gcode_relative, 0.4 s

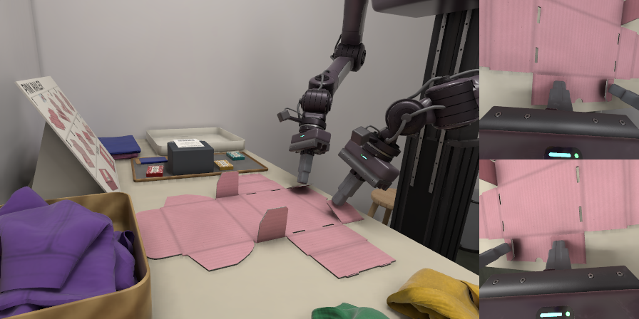R 334 -51 39, 34 32 -88, 0 -94 -34, 0. L 334 83 38, 34 -31 -89, 0 -94 34, 0. Base. Camera 788 549 290, -40 -87 -27, -91 41 4

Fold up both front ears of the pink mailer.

T1 G91 G1 X27.0 Y-10.8 Z45.4 A0.0 B0.2 C0.0 S32.0
T2 G91 G1 X-9.9 Y7.5 Z42.0 A5.2 B-0.9 C0.0 S32.0
